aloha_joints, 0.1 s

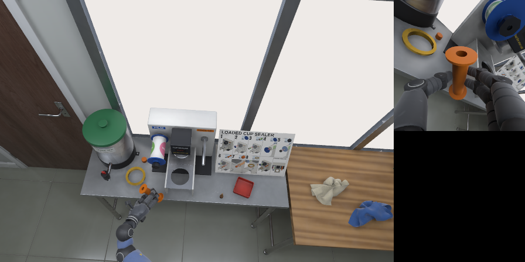R joints 13 49 -61 115 57 -56 77, 712 -350 121, 84 -26 -48, 12 -77 63, 24, tips 0 -25 176, 15 22 177, -15 22 178. Torso joints 923. Base. Camera 289 -586 1550, 50 1 -86, 5 -100 3
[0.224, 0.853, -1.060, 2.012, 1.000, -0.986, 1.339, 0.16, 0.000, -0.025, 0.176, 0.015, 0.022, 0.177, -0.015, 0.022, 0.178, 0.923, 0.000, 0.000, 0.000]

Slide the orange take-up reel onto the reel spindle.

[0.229, 0.929, -1.071, 2.055, 0.891, -0.990, 1.311, 0.06, 0.000, -0.009, 0.170, 0.015, 0.013, 0.174, -0.015, 0.010, 0.174, 0.923, 0.000, 0.000, 0.000]
